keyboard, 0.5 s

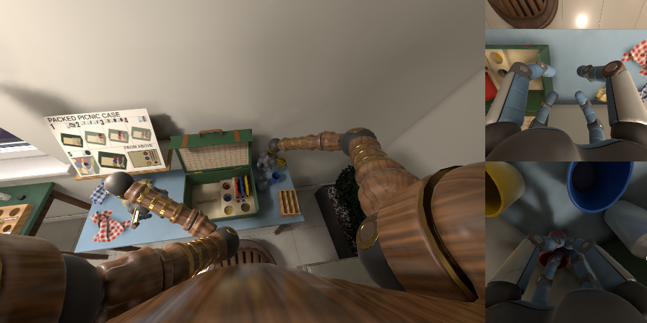R 152 1012 596, -13 99 6, -95 -10 -31, 8, tips 0 -16 178, 6 -2 178, 0 12 180, -15 0 179. L -419 785 231, 0 100 0, -61 0 -79, 65, tips 0 42 179, 42 0 179, 0 -42 179, -42 0 179. Base. Camera 1083, 0 84 54, 100 0 0

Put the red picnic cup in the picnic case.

R> r15 x8
